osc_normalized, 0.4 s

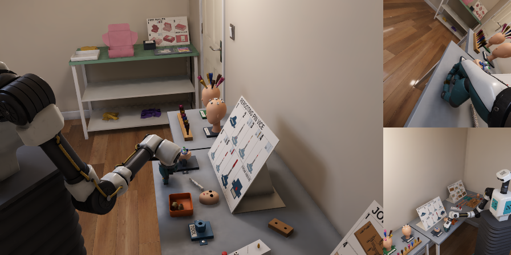R 497 -228 -4, 4 3 -100, 81 58 5, 2, tips 18 34 106, 19 58 108, 7 44 70, -10 40 62, -21 40 57. Base. Camera -492 -878 778, 80 42 -42, 45 -89 -4

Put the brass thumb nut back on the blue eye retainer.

[0.000, -0.002, 0.232, 0.000, 0.000, 0.000, 1.00, 0.000, 0.000, 0.000, 0.002, -0.006, -0.003, 0.000, 0.000, -0.017, 0.000, 0.000, -0.014, -0.004, -0.001, -0.011, 0.000, 0.000, 0.000]
